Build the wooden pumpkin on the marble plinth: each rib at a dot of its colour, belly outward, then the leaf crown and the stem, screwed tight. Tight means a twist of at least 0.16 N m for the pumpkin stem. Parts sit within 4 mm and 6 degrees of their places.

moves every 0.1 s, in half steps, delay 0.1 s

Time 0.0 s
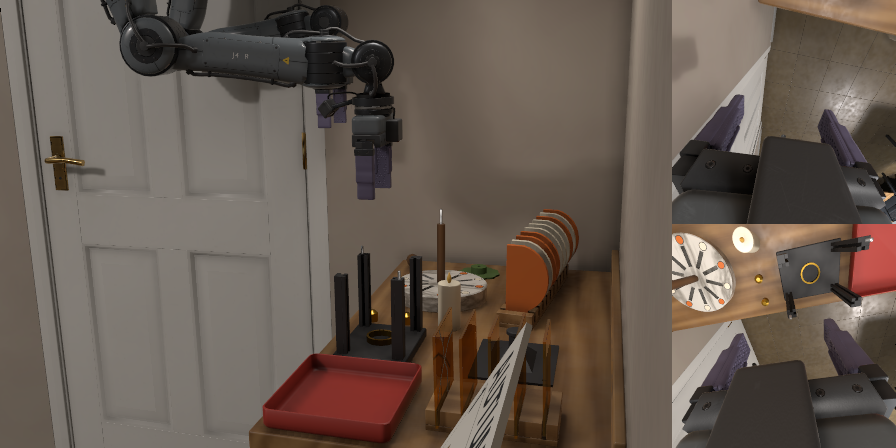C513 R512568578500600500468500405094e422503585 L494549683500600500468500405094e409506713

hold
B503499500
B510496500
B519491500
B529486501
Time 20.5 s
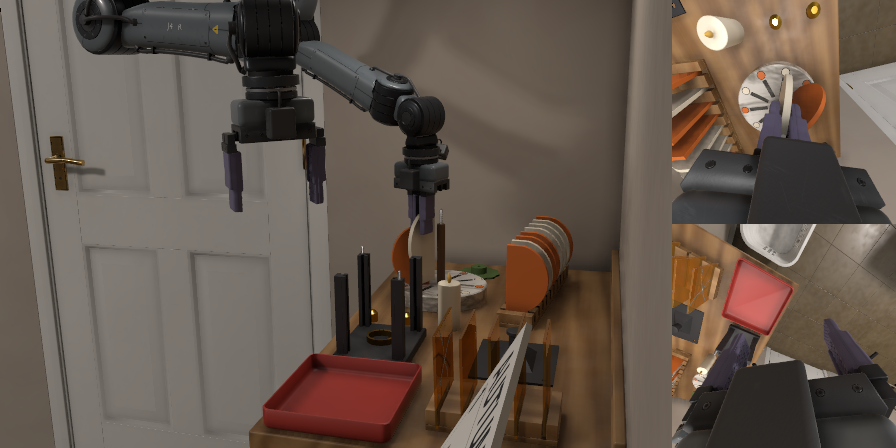C513 R478554492500600500406500465094e416494551 L535595612500600500427500568012e474503668

hold
hold
L500502500
L500506500
L500510500500502500500e499502493
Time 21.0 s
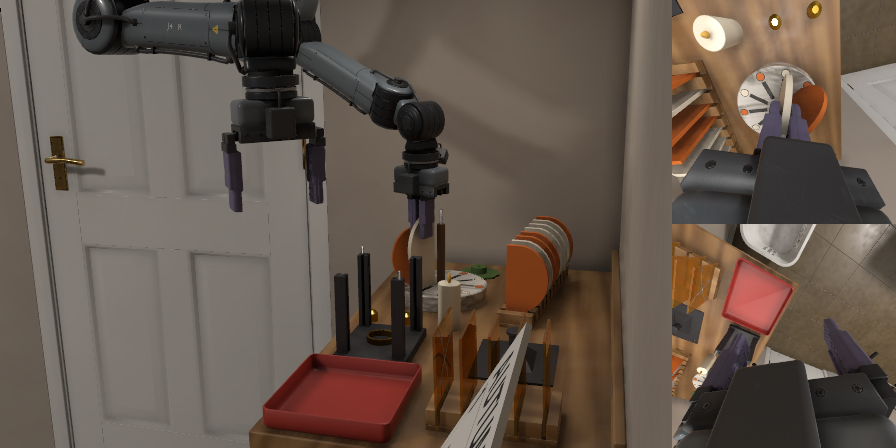C513 R478554492500600500406500465094e416494551 L535596612500600500427500568012e475503667

L500510500
L499510499
L500510500
L501510501
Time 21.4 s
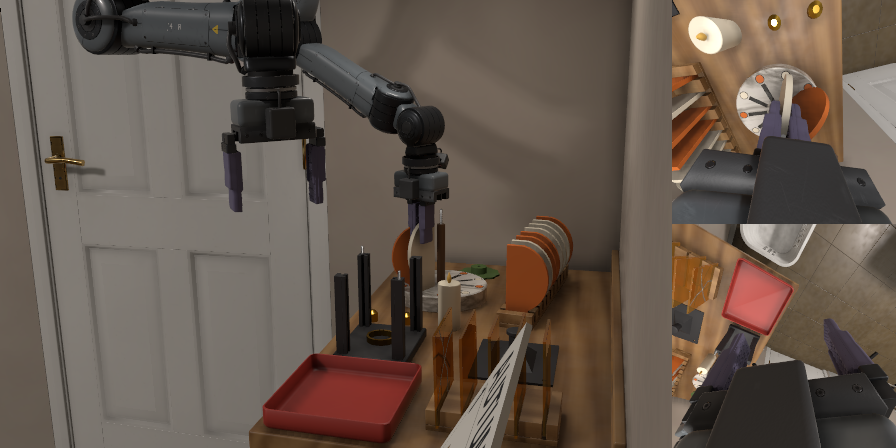C513 R478554492500600500406500465094e416494551 L535598611500600500428500569012e475503666

L500510500
L500510500
L500512500
L500512500
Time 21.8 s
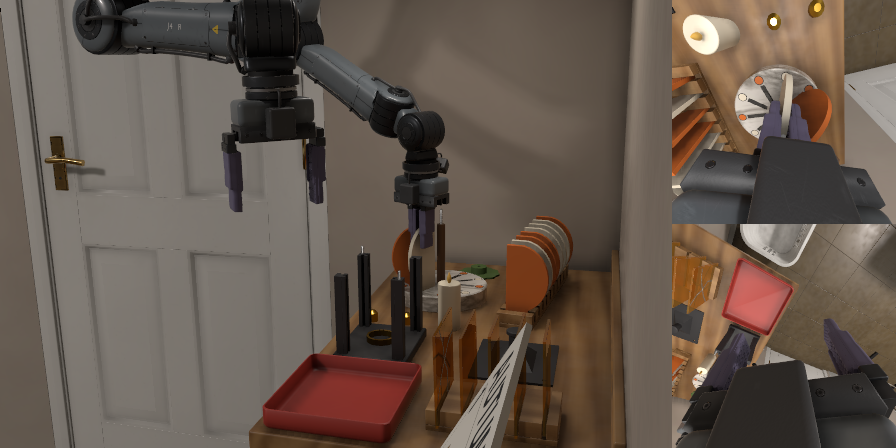C513 R478554492500600500406500465094e416494551 L535601612500600500428500569012e476504666

L500508500
L500504500
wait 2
L500500500500500500510
L500500500500500500507
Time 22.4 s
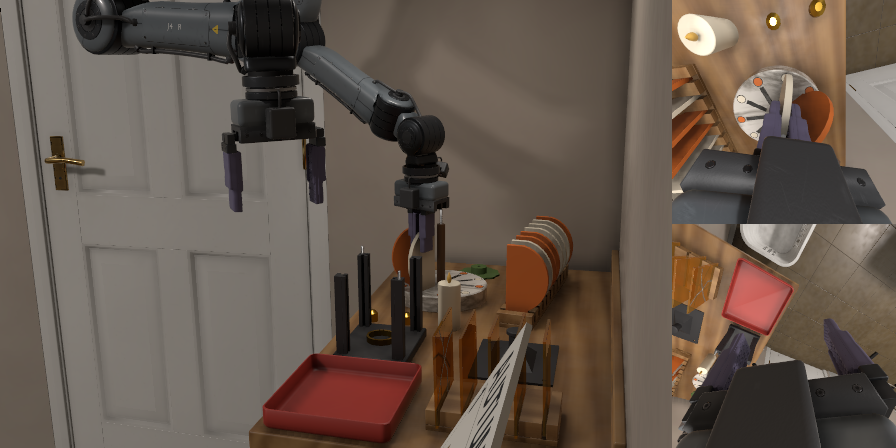C513 R478554492500600500406500465094e416494551 L535603612500600500428500569012e477504665

hold
hold
hold
hold
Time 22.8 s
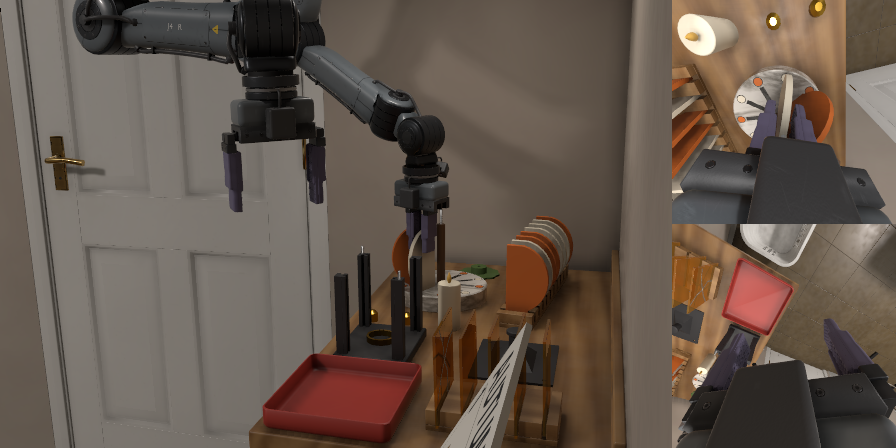C513 R478554492500600500406500465094e416494551 L535603612500600500428500569022e477504665

hold
hold
L500468500
L503432500500498500500
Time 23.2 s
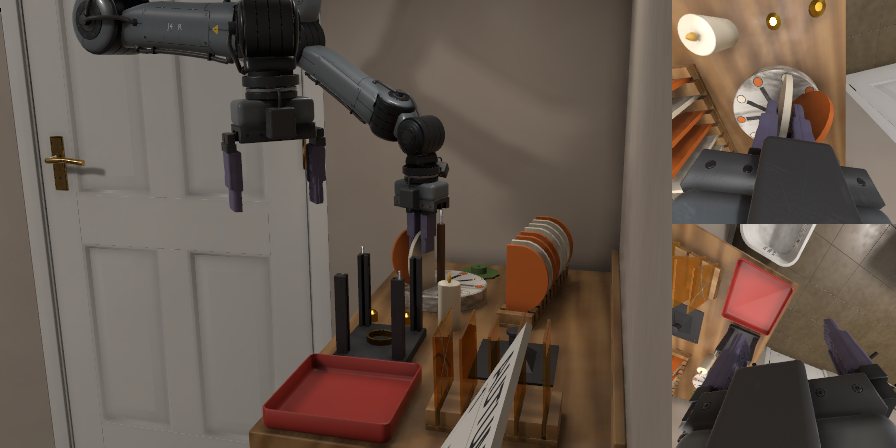C513 R478554492500600500406500465094e416494551 L535603612500600500428500569019e477504665

L515412505500488500500
L534410510500474500500
L560440521500452500500
L585478531500434500500
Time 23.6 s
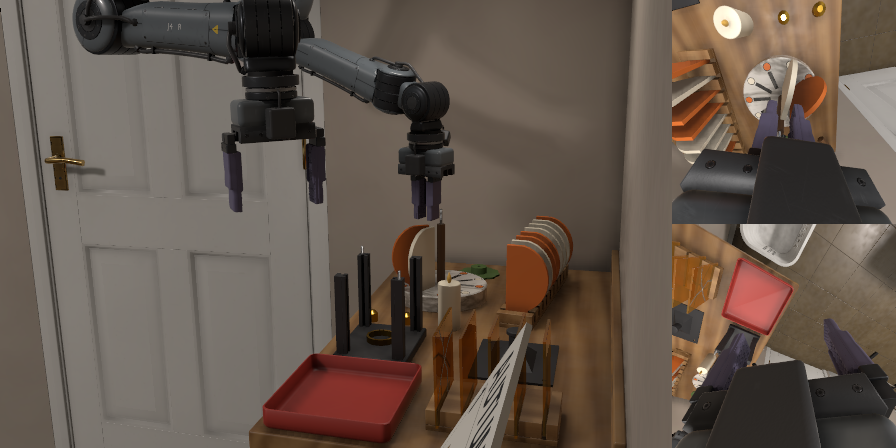C513 R478554493500600500406500465094e416494551 L539585613500600500421500562019e471502665

L596496531501426501500
L596500531501424501500
L598500533500424500500
L596500534500426500500
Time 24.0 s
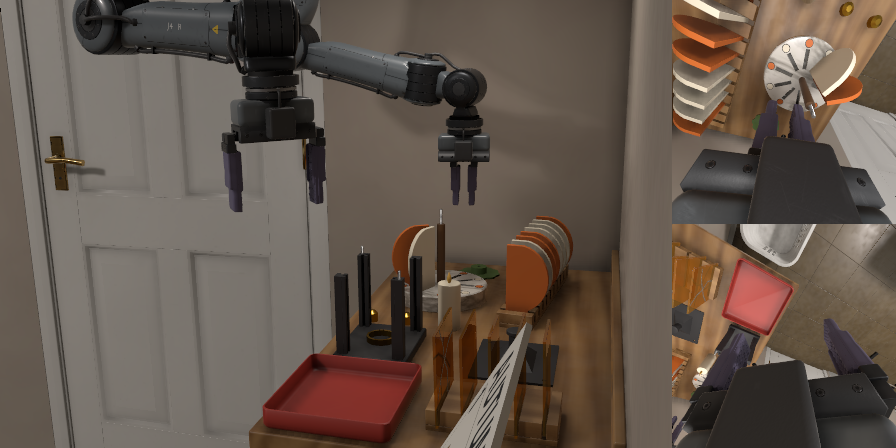C513 R478554492500600500406500465094e416494551 L559582620500600500401500512019e476507651

L596500531501426499500
L598498533501426499500
L596498534501426499500
L595500533501426499503
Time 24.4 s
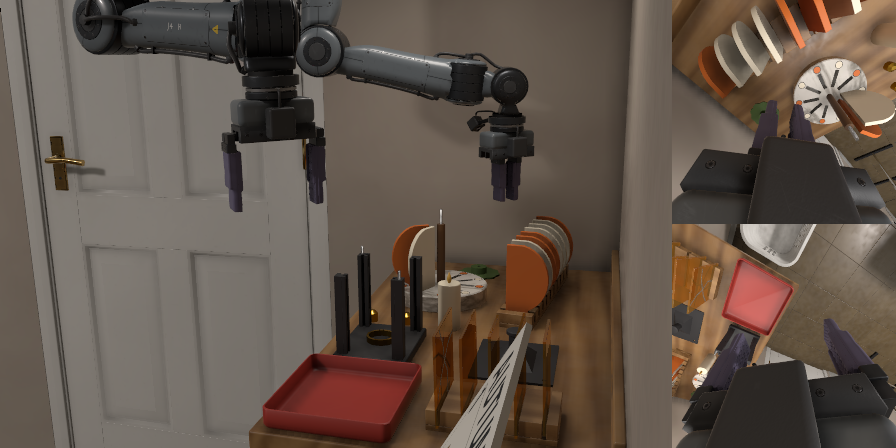C513 R478554492500600500406500465094e416494551 L580582627500600500411500455019e493509642

L591504531500430500500
L582510528500438500500e590484471
L556526519501456499500
L529536508501476499500
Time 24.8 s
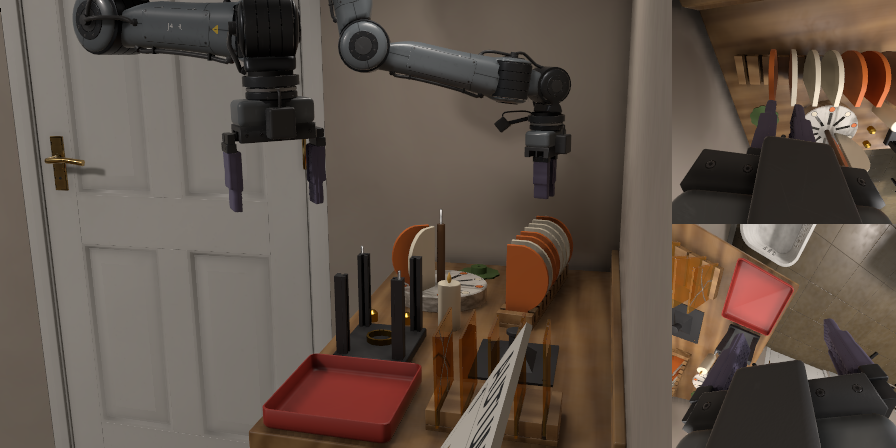C513 R478554493500600500406500465094e416494551 L600583634500600499447499415022e514507636

L510526505
hold
hold
L499502501500500500500
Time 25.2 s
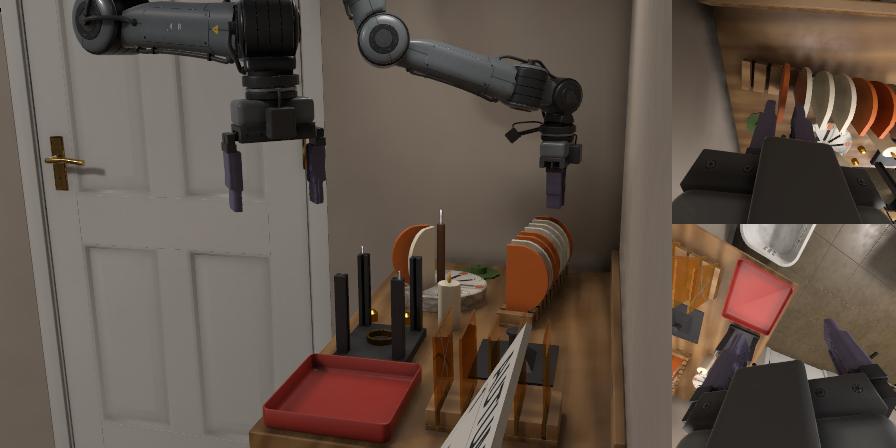C513 R478554492500600500406500465094e415494551 L605588636500600500456500410022e520505634

hold
L500502500
L499520499
L500540500
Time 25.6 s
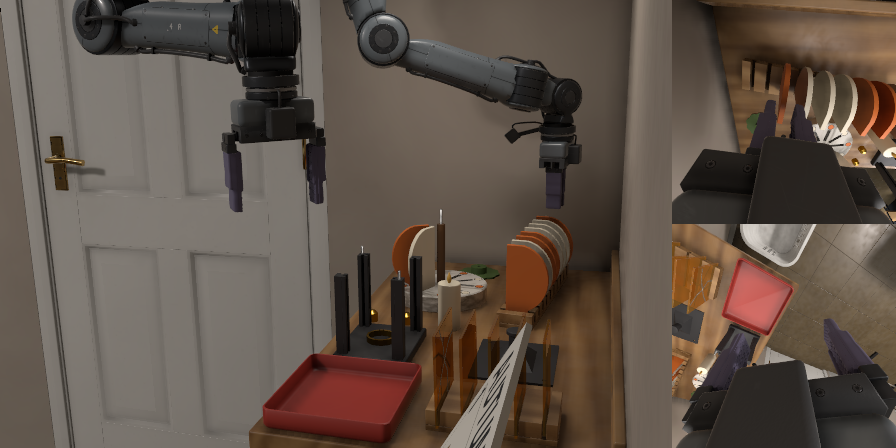C513 R478554492500600500406500465094e415494551 L604589636500600500456500410022e520505634

L500548500
L501548501
L499546501
L499538499
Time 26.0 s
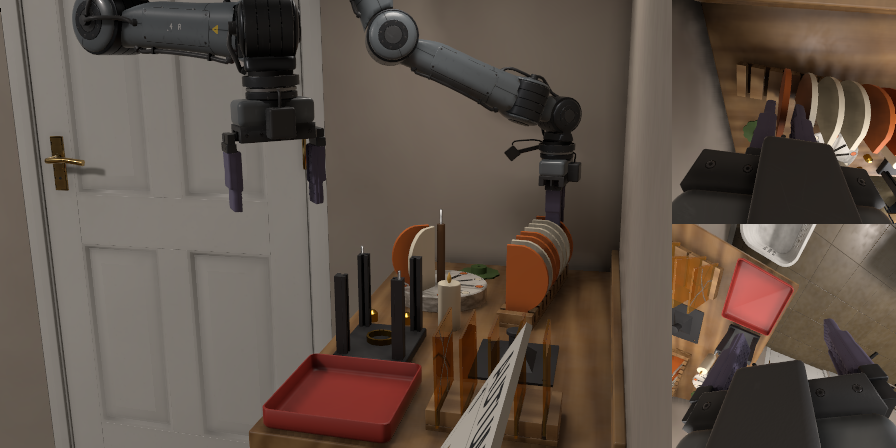C513 R478554492500600500406500465094e415494551 L604599636500600500456500410022e525503634

L499522499
hold
hold
L500500500500500500478
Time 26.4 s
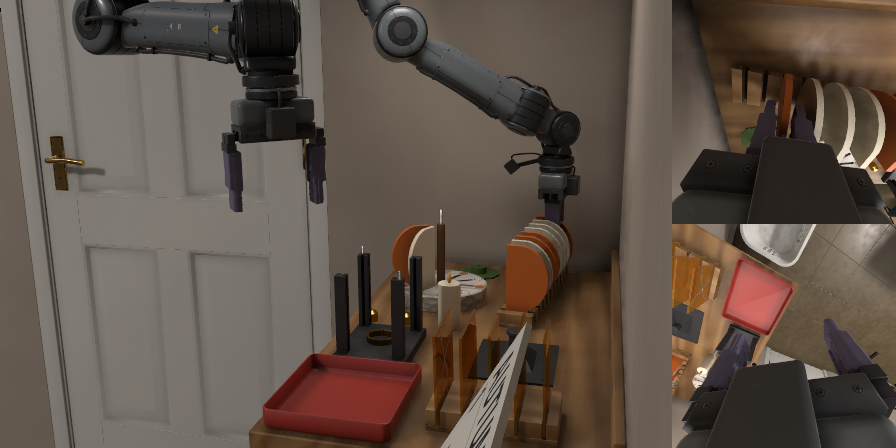C513 R478554493500600500406500465094e415494551 L604604636500600500456500410022e528502634

hold
hold
hold
hold
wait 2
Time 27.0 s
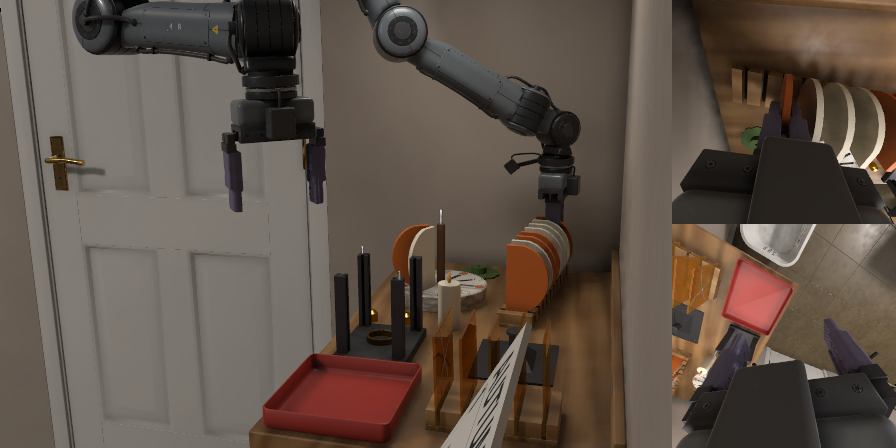C513 R478554492500600500406500465094e415494551 L604604636500600500456500410012e528502634

hold
L500456500
L501410501
L500388500
L500380500
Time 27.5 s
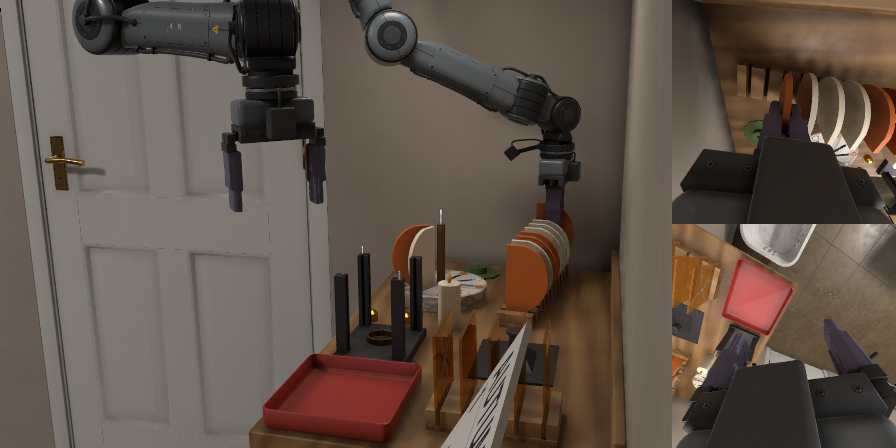C513 R478554492500600500406500465094e415494551 L604594636500600500456500410012e522504634

L496378498501502501500
L486386494501508501500
L451418477499528501500
L414456462499550501500
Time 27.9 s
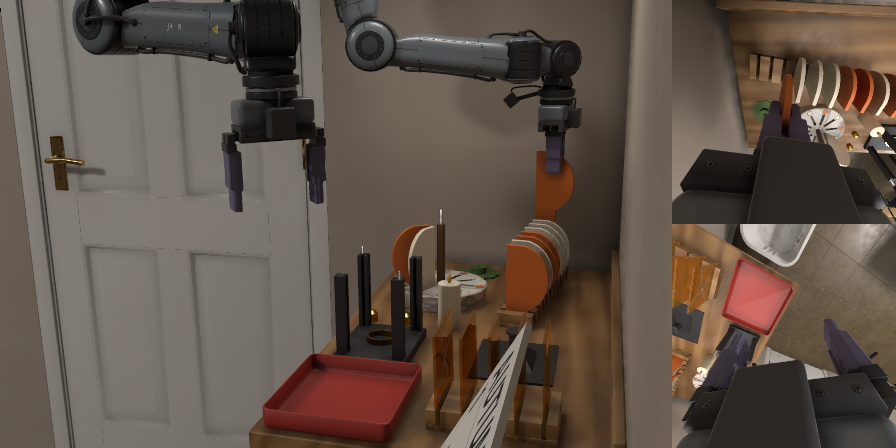C513 R478554492500600500406500465094e416494551 L603568635501600501454501411012e514507641

L392486453500562503500
L389496450501566501500
L388498448500566500500
L385500448499566501500
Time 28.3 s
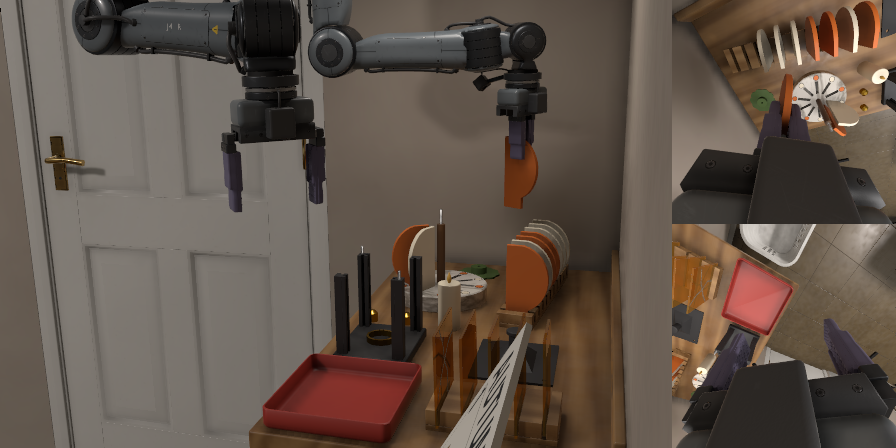C513 R478554492500600500406500465094e415494551 L582562625500600501421501439012e495509648

L388502448499566501500
L392504450499566501500
L397516453499562501500
L408534459500554500500
